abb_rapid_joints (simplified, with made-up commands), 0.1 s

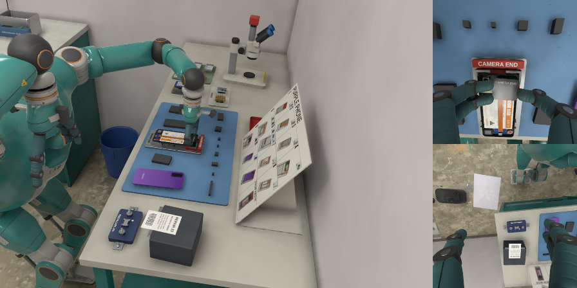R joints 142 95 -61 125 136 -112 -16, 307 -251 275, 0 0 -100, 0 100 0, 126, tips 0 -75 146, 12 74 147, -12 74 147. L joints 104 68 -62 104 -87 97 -28, 514 198 45, -1 2 -100, 2 -100 -2, 34, tips 0 26 129, 12 -24 131, -12 -24 131. Torso joints 361. Base. Camera 694 -777 782, -7 79 -60, 98 15 9
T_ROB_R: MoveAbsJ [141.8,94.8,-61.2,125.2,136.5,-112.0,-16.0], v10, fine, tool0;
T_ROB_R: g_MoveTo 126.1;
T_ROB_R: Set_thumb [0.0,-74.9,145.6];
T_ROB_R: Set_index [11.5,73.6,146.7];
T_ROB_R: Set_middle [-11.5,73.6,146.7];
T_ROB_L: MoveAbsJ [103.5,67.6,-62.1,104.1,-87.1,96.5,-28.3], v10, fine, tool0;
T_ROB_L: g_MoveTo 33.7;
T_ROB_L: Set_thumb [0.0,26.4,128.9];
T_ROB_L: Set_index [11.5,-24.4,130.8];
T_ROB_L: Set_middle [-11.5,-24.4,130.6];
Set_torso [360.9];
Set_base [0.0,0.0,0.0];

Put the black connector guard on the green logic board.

T_ROB_L: MoveAbsJ [103.1,67.6,-62.3,104.2,-87.5,96.1,-26.9], v50, fine, tool0;
T_ROB_L: g_MoveTo 19.0;
T_ROB_L: Set_thumb [0.0,24.0,128.0];
T_ROB_L: Set_index [11.5,-21.4,128.8];
T_ROB_L: Set_middle [-11.5,-22.9,129.7];
